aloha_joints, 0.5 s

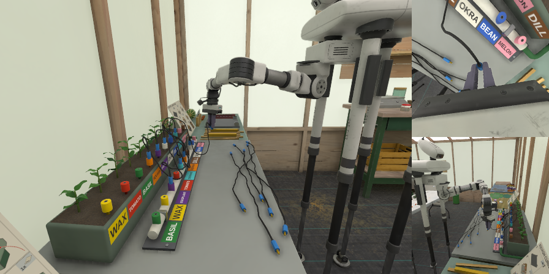R joints -30 102 99 107 -95 -82 -129, 699 -168 145, 5 8 -100, 80 -60 -1, 12. Torso joints 683. Base. Camera 630 975 413, 9 -96 -28, -100 -8 -2
[-0.527, 1.786, 1.722, 1.870, -1.666, -1.428, -2.248, 0.11, 0.683, 0.000, 0.000, 0.000]

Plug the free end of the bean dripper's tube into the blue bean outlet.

[-0.408, 1.870, 1.861, 1.809, -1.421, -1.467, -2.167, 0.00, 0.684, 0.000, 0.000, 0.000]
